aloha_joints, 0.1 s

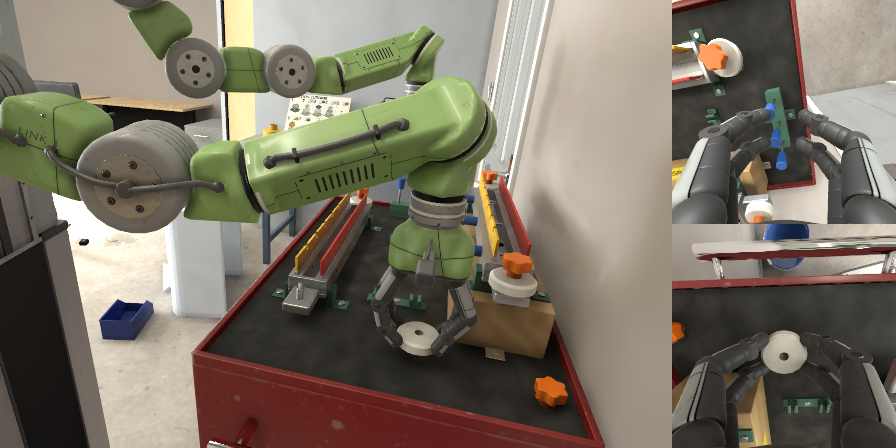R joints -8 6 51 51 128 137 -32, 560 -133 1004, 0 0 -100, -98 21 0, 32, tips 20 -23 145, 18 25 145, -18 25 145, -18 -26 146. L joints 23 32 47 29 129 137 -9, 600 420 1088, 0 -1 -100, 40 92 -1, 30, tips 19 23 146, 18 -23 146, -18 -23 146, -18 23 147. Torso joints 841. Base. Camera 465 -571 1315, -3 93 -37, 100 5 5
[0.408, 0.551, 0.818, 0.504, 2.244, 2.391, -0.151, 0.24, 0.019, 0.023, 0.146, 0.018, -0.023, 0.146, -0.018, -0.023, 0.146, -0.018, 0.023, 0.147, -0.133, 0.103, 0.888, 0.893, 2.238, 2.394, -0.562, 0.25, 0.020, -0.023, 0.145, 0.018, 0.025, 0.145, -0.018, 0.025, 0.145, -0.018, -0.026, 0.146, 0.841, 0.000, 0.000, 0.000]

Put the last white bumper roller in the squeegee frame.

[0.409, 0.548, 0.821, 0.505, 2.243, 2.392, -0.152, 0.23, 0.019, 0.023, 0.146, 0.018, -0.023, 0.146, -0.018, -0.023, 0.146, -0.018, 0.023, 0.147, -0.163, -0.009, 1.063, 0.904, 2.120, 2.550, -0.650, 0.14, 0.019, 0.006, 0.131, 0.018, -0.018, 0.122, -0.018, -0.017, 0.122, -0.018, 0.018, 0.121, 0.841, 0.000, 0.000, 0.000]
